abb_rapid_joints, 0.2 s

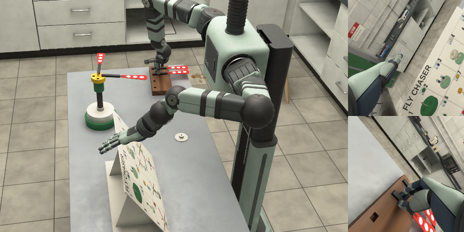R joints 103 46 -20 108 18 33 53, 215 -567 40, -1 1 -100, -4 -100 -1, 8, tips 13 29 105, 20 49 106, 5 49 105, -8 33 54. L joints 152 69 32 120 50 2 -59, 470 313 320, 1 0 -100, -96 27 0, 25, tips 47 -87 62, 23 -120 82, 3 -129 85, -15 -122 82. Torso joints 810. Base. Camera 590 1368 1292, -19 -77 -61, -98 21 4
T_ROB_R: MoveAbsJ [103.2,46.0,-19.9,107.6,18.4,33.3,52.7], vmax, fine, tool0;
T_ROB_R: g_MoveTo 7.9;
T_ROB_R: Set_thumb [12.5,28.6,104.6];
T_ROB_R: Set_index [19.9,48.8,105.5];
T_ROB_R: Set_middle [5.0,49.5,105.0];
T_ROB_R: Set_ring [-8.1,33.4,54.1];
T_ROB_L: MoveAbsJ [151.8,69.1,32.0,120.5,49.6,2.1,-59.1], vmax, fine, tool0;
T_ROB_L: g_MoveTo 24.8;
T_ROB_L: Set_thumb [46.9,-87.3,62.3];
T_ROB_L: Set_index [22.7,-120.2,81.6];
T_ROB_L: Set_middle [3.4,-129.1,85.3];
T_ROB_L: Set_ring [-15.1,-121.9,81.9];
Set_torso [809.7];
Set_base [0.0,0.0,0.0];

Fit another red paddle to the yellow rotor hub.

T_ROB_R: MoveAbsJ [103.7,46.0,-20.3,108.0,18.4,33.3,52.6], vmax, fine, tool0;
T_ROB_R: g_MoveTo 0.0;
T_ROB_R: Set_thumb [13.6,41.9,100.9];
T_ROB_R: Set_index [19.0,42.1,103.3];
T_ROB_R: Set_middle [4.6,44.9,103.5];
T_ROB_R: Set_ring [-8.1,33.4,52.2];
T_ROB_L: g_MoveTo 24.5;
T_ROB_L: Set_thumb [47.0,-87.2,62.3];
T_ROB_L: Set_index [22.7,-120.1,81.7];
T_ROB_L: Set_middle [3.2,-128.9,85.2];
T_ROB_L: Set_ring [-15.1,-121.0,82.4];
